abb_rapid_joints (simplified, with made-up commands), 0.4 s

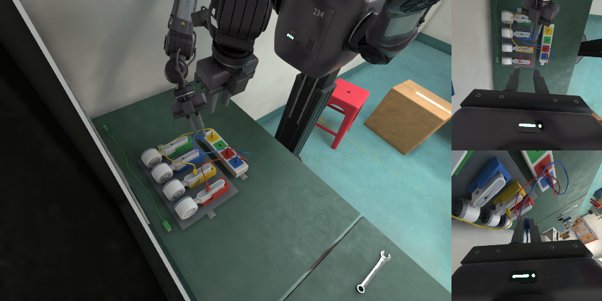R joints 105 27 -127 86 -17 30 -71, 568 19 172, 4 68 -73, -85 40 33, 11. L joints 134 13 -133 62 -75 60 44, 595 136 401, 0 -22 -98, -100 0 0, 29. Torso joints 748. Base. Camera 840 442 734, -42 -45 -79, -79 61 7
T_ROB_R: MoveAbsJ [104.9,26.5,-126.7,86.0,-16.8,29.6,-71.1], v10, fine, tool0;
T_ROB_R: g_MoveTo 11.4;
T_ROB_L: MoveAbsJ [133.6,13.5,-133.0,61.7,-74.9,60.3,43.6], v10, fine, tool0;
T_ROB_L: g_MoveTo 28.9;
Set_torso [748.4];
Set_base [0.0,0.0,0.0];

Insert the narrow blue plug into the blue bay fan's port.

T_ROB_R: MoveAbsJ [98.1,20.4,-129.4,67.3,-14.8,41.1,-105.0], v200, fine, tool0;
T_ROB_R: g_MoveTo 0.0;
T_ROB_L: MoveAbsJ [133.7,13.3,-133.1,61.5,-75.2,60.6,43.3], v10, fine, tool0;
Set_torso [746.8];
